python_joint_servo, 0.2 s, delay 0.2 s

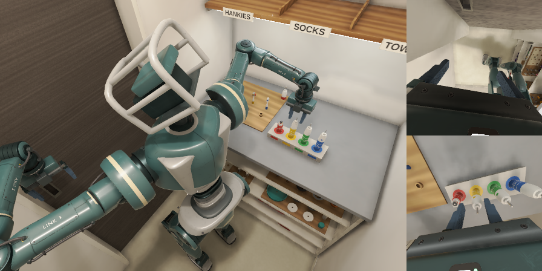R joints 103 58 85 119 -93 -81 -93, -100 -539 156, 0 -1 -100, -99 -10 0, 44. L joints 24 103 -14 123 -74 92 -151, 311 402 251, 0 0 -100, 0 -100 0, 110. Torso joints 397. Base. Camera -375 241 943, 51 -40 -76, -69 -72 -9
right.servo_j([1.801, 1.005, 1.479, 2.079, -1.622, -1.422, -1.620])
right.gripper.move(0.044)
left.servo_j([0.423, 1.803, -0.239, 2.151, -1.288, 1.612, -2.629])
left.gripper.move(0.110)
torso.move(0.397)
base.move(0.000, 0.000, 0.000)

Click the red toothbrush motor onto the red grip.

right.servo_j([1.784, 0.887, 1.493, 1.899, -1.664, -1.446, -1.322])
